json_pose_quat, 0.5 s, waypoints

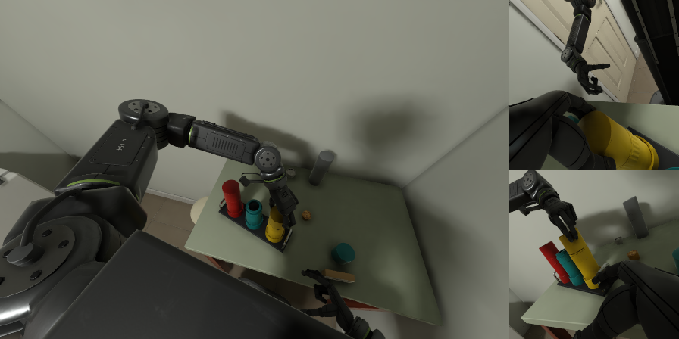R 198 -87 102, -17 92 -34, 98 18 0, 77, tips 13 -6 105, 20 84 105, 5 84 105, -8 34 55, -18 32 50. L 348 45 177, -1 1 -100, 54 84 1, 52, tips 12 -8 104, 19 -73 105, 5 -73 105, -9 -36 47, -18 -35 42. Base. Head 23 52. Camera 121 29 676, 57 24 -78, 39 -92 0
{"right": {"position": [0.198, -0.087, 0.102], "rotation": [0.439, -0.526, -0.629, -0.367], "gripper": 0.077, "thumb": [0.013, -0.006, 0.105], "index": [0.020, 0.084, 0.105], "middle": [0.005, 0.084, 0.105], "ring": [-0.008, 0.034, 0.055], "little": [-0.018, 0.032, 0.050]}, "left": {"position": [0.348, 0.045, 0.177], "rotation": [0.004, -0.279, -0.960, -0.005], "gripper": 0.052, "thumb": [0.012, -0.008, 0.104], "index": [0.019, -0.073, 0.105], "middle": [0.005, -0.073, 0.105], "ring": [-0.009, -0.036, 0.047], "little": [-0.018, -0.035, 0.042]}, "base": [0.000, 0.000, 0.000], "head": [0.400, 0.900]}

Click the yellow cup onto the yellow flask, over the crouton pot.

{"right": {"rotation": [0.439, -0.528, -0.628, -0.366], "thumb": [0.013, -0.006, 0.104], "ring": [-0.008, 0.034, 0.054]}, "left": {"position": [0.348, 0.044, 0.163], "rotation": [0.000, -0.275, -0.961, 0.000], "gripper": 0.036, "thumb": [0.016, -0.052, 0.090], "index": [0.018, -0.048, 0.101], "middle": [0.005, -0.051, 0.100], "little": [-0.018, -0.034, 0.043]}}
